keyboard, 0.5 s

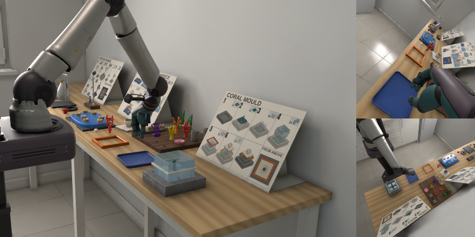R -137 455 1490, 2 100 2, -53 -1 85, 16, tips 15 31 124, 24 62 125, 6 63 126, -10 40 66, -21 39 60. Base. Camera 573, 1 25 97, 100 -3 0

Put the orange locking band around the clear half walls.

> a76 f14 w111 j1
